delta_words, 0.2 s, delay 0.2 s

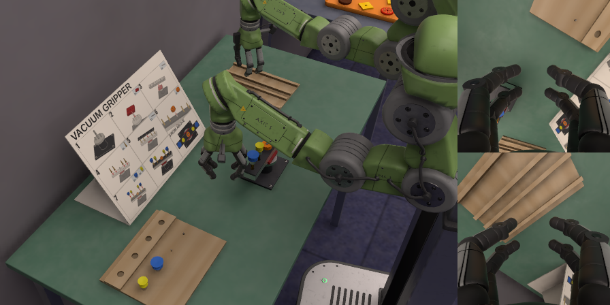R 67 1000 1390, 0 100 0, 38 0 -92, 43, tips 18 -30 146, 18 29 146, -18 30 146, -18 -29 146. L -9 960 892, 1 100 1, -100 1 6, 34, tips 19 25 146, 18 -25 146, -18 -25 147, -18 25 147. Base. Camera 1130, 0 71 70, 100 0 0

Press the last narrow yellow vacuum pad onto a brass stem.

R right 0 close 1t500500500i500500500m500500500r500501500 L left 60 down 24 near 73 ccw 14 close 1t500500500i500499501m500500500r500500500 B500500500
